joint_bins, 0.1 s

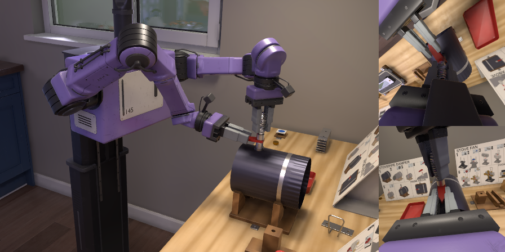R joints 127 -6 55 122 -2 101 107, 471 86 232, 96 24 -17, 24 -97 0, 18. L joints 94 29 105 90 -35 -137 -99, 513 96 271, 0 0 -100, 53 85 0, 24. Torso joints 756. Base. Camera 983 -859 686, -56 74 -37, 79 62 3

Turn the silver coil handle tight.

128 128 128 128 128 128 128 48 128 128 128 128 128 128 127 93 128 128 128 128
